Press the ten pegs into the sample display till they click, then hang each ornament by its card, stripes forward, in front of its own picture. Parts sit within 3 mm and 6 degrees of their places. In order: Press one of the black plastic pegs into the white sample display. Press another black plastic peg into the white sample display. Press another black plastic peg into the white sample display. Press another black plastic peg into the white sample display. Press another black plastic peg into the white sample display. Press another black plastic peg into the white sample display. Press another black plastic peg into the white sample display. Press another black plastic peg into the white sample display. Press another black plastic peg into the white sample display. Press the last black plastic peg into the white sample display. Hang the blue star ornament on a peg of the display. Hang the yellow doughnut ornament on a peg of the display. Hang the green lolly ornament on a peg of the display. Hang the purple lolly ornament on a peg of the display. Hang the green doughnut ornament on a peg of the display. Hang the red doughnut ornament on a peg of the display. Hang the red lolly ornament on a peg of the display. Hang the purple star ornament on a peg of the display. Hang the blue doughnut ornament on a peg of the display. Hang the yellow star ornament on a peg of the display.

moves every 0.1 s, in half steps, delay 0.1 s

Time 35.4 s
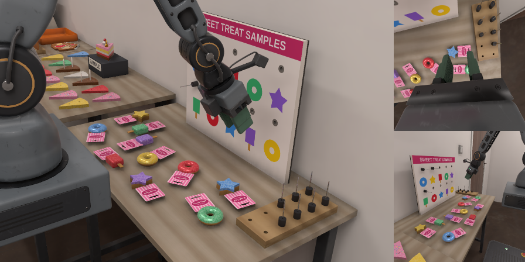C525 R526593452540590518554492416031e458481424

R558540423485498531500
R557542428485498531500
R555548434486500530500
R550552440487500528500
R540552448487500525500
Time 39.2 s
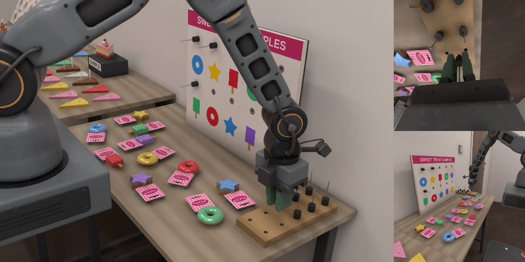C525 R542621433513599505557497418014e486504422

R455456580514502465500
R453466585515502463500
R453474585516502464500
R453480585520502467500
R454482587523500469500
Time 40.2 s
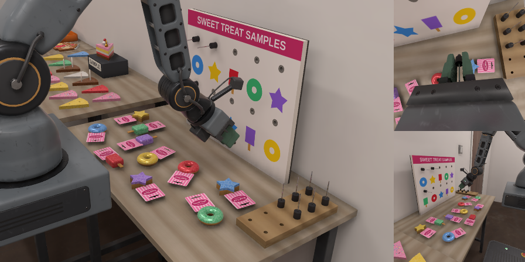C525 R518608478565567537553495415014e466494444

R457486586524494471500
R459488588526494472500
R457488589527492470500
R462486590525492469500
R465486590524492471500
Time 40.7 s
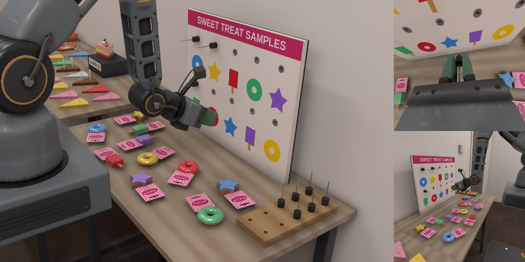C525 R508605502576537553557500418014e459503461

R470488592523494469500
R477488590523496469500
R489490582520500473500
R498490568516502477500
R505494548511502483500
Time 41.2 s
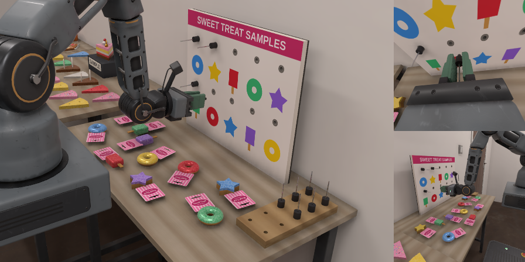C525 R503602525581506558558500419014e453517474

R507496529508502491500
R507498514504502495500
hold
hold
hold
R506500505
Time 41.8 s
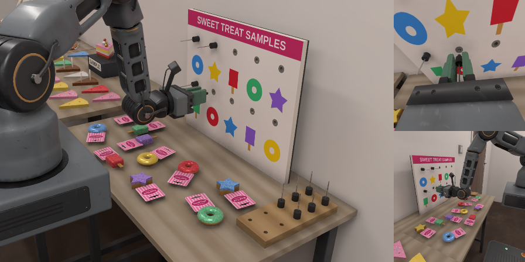C525 R504601528582500557557500418014e453520476

R512500510
R517500511
R514500509
R511500509
R511500509
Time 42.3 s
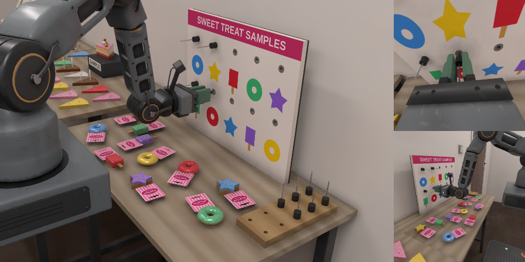C525 R507601531582500557557500418014e454521476

R512500507
R512500507
R514500509
R517500511
R518500512
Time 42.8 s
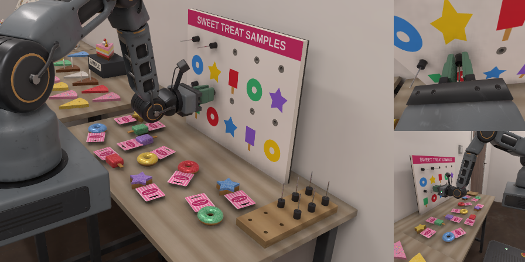C525 R510601533582500557557500418014e455523476

R520500514
hold
hold
R506500505
R500500500500500500517
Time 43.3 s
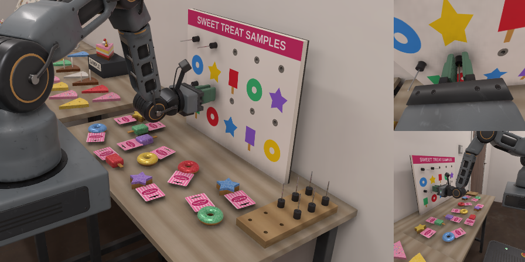C525 R511601533582500557557500418014e456523476

hold
R500500500
hold
hold
hold
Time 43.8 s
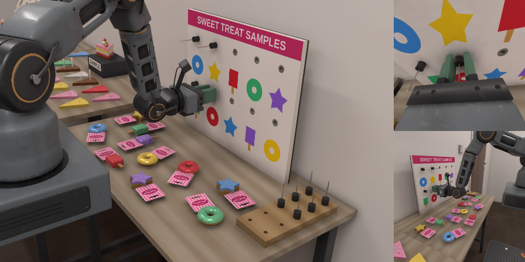C525 R511601533582500557557500418029e456523476

hold
hold
R498498499
R491498492
R480500486
R465500474499498502500
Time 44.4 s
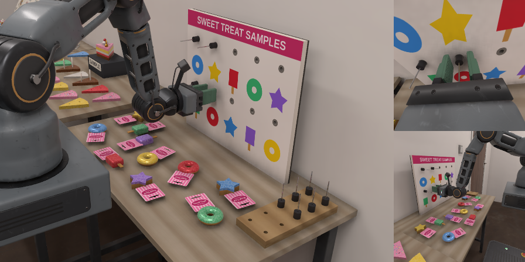C525 R509601532582500557557500418031e455522476

R452502461495496506500
R448502447491494514500
R451502436489492520500
R465502427484492526500
R482502418479496529500
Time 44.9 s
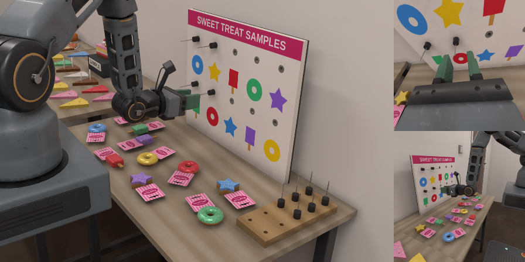C525 R496602517577517561562501422031e451510472

R506500411477500531500
R523500410476504532500
R539502413475506531500
R546500416473508530500
R552500421473508530500
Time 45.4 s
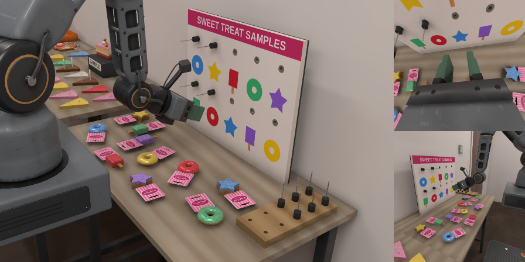C525 R503602494570550552559501419031e457494454

R555500424473508530500
R558502426473506530500
R560502428473504530500
R561502429473504530500
R562502432475504531500
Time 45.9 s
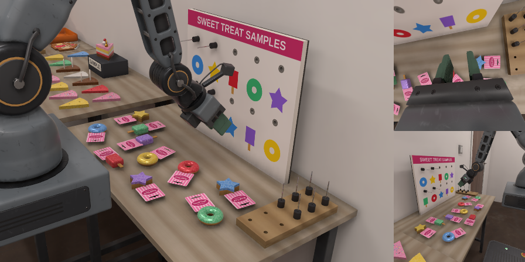C525 R518602474554577533556496417031e461487437

R563504433475504531500
R563506433476502532500
R566510433479500535500
R566512433482498534500
R565520434482498534500
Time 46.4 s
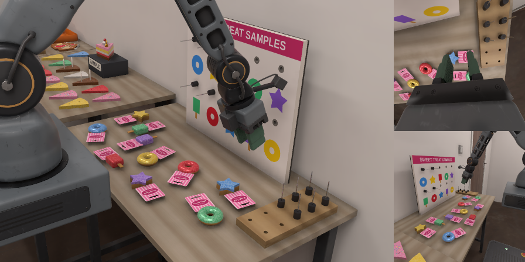C525 R535604457528595516556497418031e471491429

R562526437482498534500
R552532447482500532500
R540534458484500526500
R524530474488500518500
R516524484493500512500
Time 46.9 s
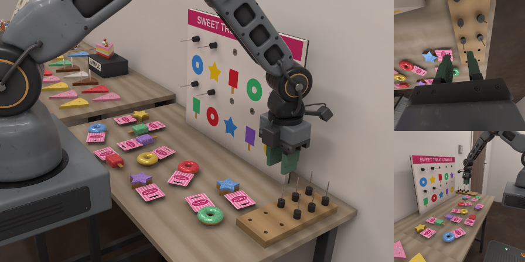C525 R547612444502600502558500418031e485505426

R506512492496500505500
R501504498
hold
hold
hold
hold
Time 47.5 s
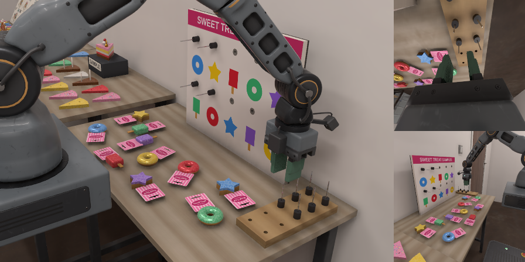C525 R548613443500600500558500418031e487507427

R500514500
R500530500
R502554501
R499568502
R499570502
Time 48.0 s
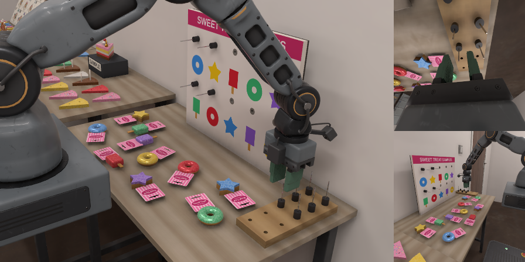C525 R548624443500600500558500418031e491514428

R500558500
R500538500
R500520500
hold
hold
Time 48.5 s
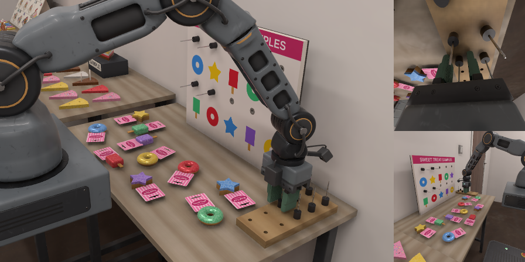C525 R548633443500600500558500418031e493520428

hold
R500500500500500500468
hold
hold
hold
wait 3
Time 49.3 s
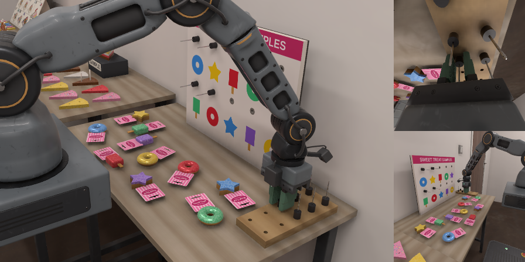C525 R548633443500600500558500418015e493520428

hold
R500496500
R500490500
R499480502501500498500
R497468503502500494500
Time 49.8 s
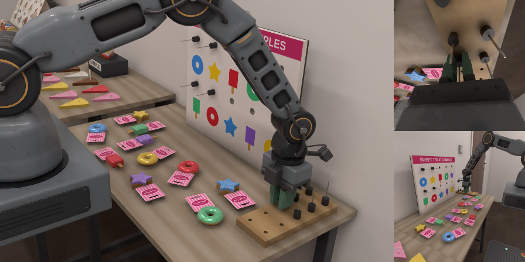C525 R548632443500600500558500418014e493518428

R495456509505500488500
R490444518508500484500
R483436527512502476500
R476434535514502470500
R470436543514502467500
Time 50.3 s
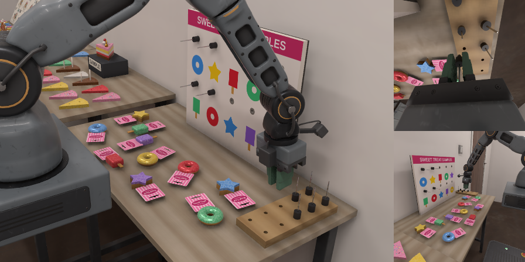C525 R545618448516598507557497418014e483503428

R468440549514502467500
R465446552517502467500
R464450553518502468500
R463450555520500467500
R462448559522500467500
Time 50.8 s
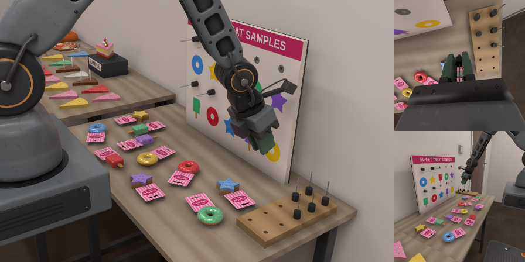C525 R537603461545587520553492416014e468489431

R460450561525498469500
R460452561525496469500
R460452561525496469500
R462452562527496470500
R463454563527494470500
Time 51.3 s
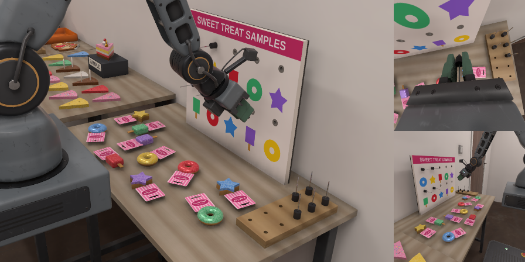C525 R526589477567564538553496415014e457484434

R463454563525494469500
R465452564525494469500
R467454566525494469500
R472456568525494469500
R479456573524494468500
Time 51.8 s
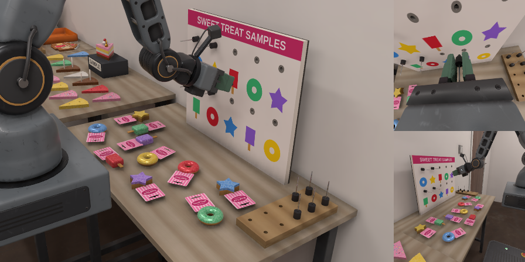C525 R516577494578532554557500418014e453485442

R490460569523496469500
R499466561520498473500
R506476546515500479500
R507486532510502485500
R507494516506502492500
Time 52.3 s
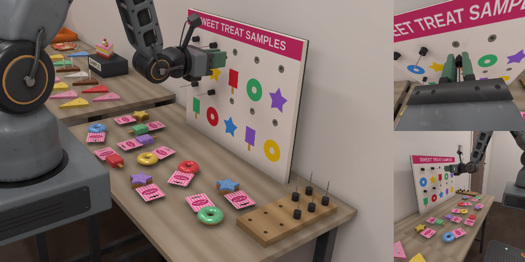C525 R515568510581503558558500419014e453491452

R504498508
hold
R500500500
hold
R504498501
R511498506
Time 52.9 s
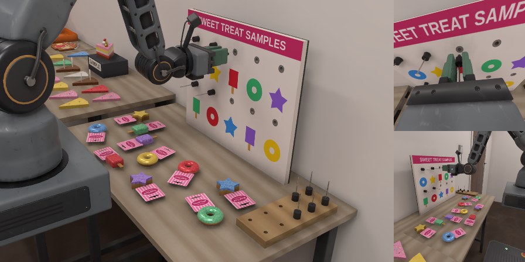C525 R516568512582500558558500418014e454492452

R515498510
R515500510
R515500510
R514500509
R512500507
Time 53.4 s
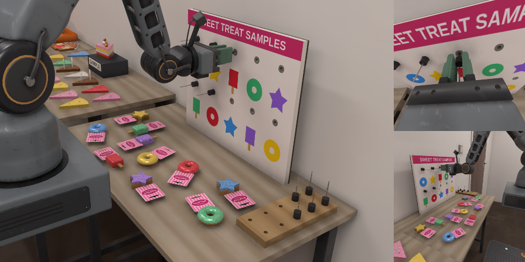C525 R520567514582500558558500418014e455493453

R512500507
R512500507
R515500510
R517500511
R518500512
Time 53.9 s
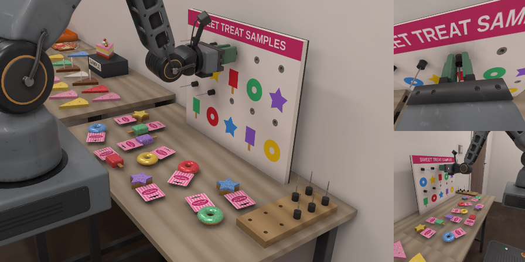C525 R522567516582500558558500418014e456494453

R517500514
R512500510
hold
hold
R506500505
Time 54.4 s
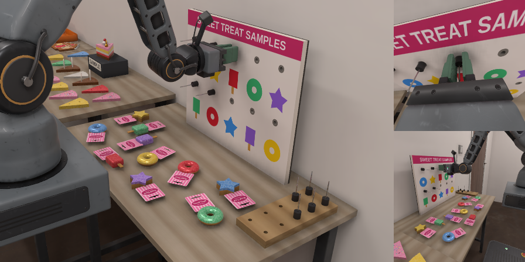C525 R523567516582500558558500418014e457494454

R502500501500500500517
R500500500
hold
hold
hold
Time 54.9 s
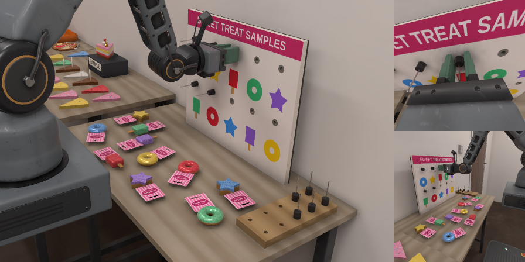C525 R523567516582500558558500418030e457494454

hold
R498498499
R491498492
R480500486
R465502474497498503500
R454502462495498506500
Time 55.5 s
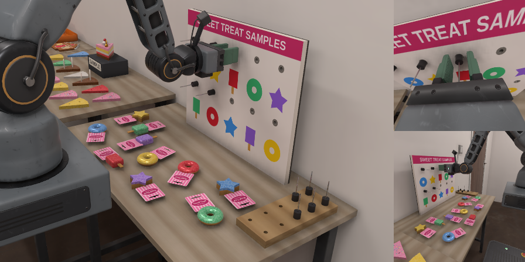C525 R520567514582500558558500418031e455492452

R448506447493496512500
R447512435488496518500
R461518424482498524500
R480522421479500529500
R502528416476504532500
